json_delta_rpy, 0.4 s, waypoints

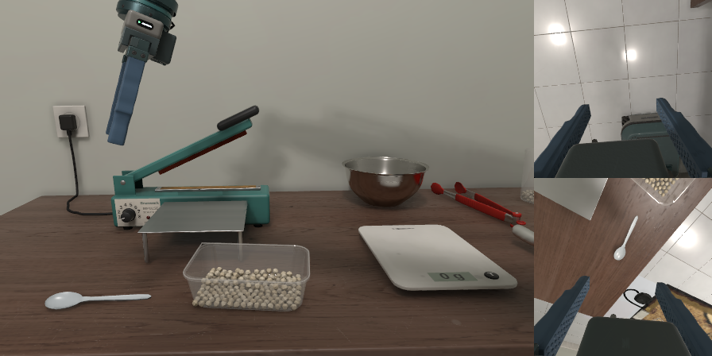R 716 -441 229, 30 14 -94, -41 91 0, 80. L 794 170 216, 0 0 -100, 0 -100 0, 80. Camera 528 12 277, 0 -97 -24, -100 1 -2

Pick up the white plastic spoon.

{"right": {"position": {"x": 39.0, "y": 7.4, "z": 2.5}, "rotation": {"roll": 1.1, "pitch": -2.4, "yaw": -18.6}}, "left": {"position": {"x": -0.6, "y": -0.5, "z": -0.9}, "rotation": {"roll": 0.0, "pitch": -0.1, "yaw": 0.0}}}
